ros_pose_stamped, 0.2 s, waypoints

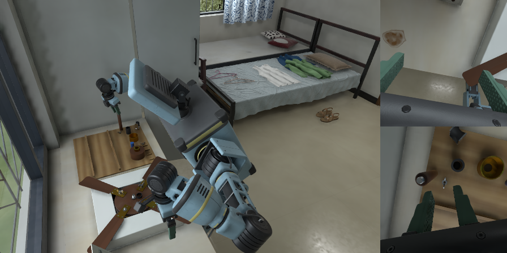R 339 -566 181, -23 -11 -97, -46 89 1, 29. L 333 399 306, 0 0 -100, 0 -100 0, 110. Base. Camera 479 947 1089, -32 -75 -58, -92 39 0
right_pose: {position: {x: 0.3391, y: -0.5662, z: 0.1808}, orientation: {x: 0.238, y: -0.963, z: 0.024, w: 0.126}}
right_gripper: {position: 0.0288}
left_pose: {position: {x: 0.3333, y: 0.3994, z: 0.3055}, orientation: {x: 1.000, y: 0.000, z: -0.002, w: 0.002}}
left_gripper: {position: 0.1100}
base: {forward: 0.0000, left: 0.0000, turn_left: 0.000}

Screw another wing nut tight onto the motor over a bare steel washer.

right_pose: {position: {x: 0.3398, y: -0.5714, z: 0.1758}, orientation: {x: 0.246, y: -0.960, z: 0.028, w: 0.130}}
left_pose: {position: {x: 0.3335, y: 0.3996, z: 0.3054}, orientation: {x: 1.000, y: 0.000, z: -0.003, w: 0.002}}
base: {forward: -0.0001, left: 0.0000, turn_left: 0.000}
